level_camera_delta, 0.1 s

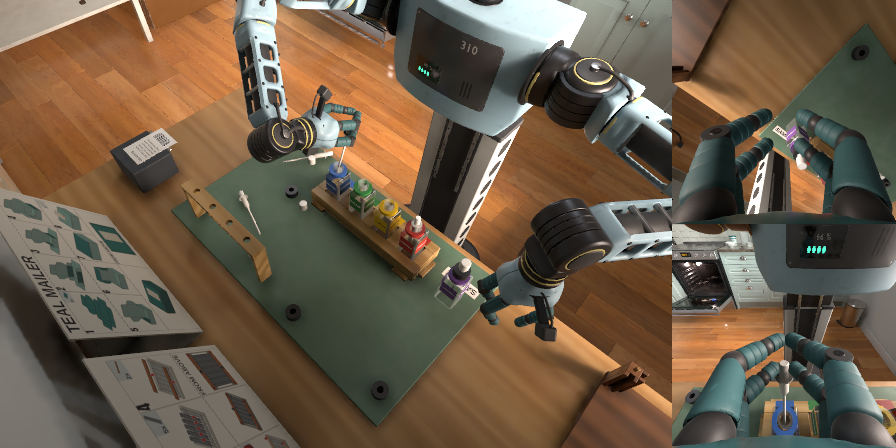R 34 609 682, 66 37 66, 71 0 -71, 0, tips 18 -5 131, 19 8 131, -19 12 132, -19 -12 131. L 278 632 267, 0 100 0, -100 0 8, 24, tips 18 20 131, 19 -20 131, -19 -20 131, -19 20 131. Base. Camera 1659, 0 83 56, 100 -1 0

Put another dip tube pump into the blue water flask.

R486512486500500500501t500501499i500497499m500495498r500505498 L500500500500500500499t500500500i500501500m500500500r500499500 B500500500
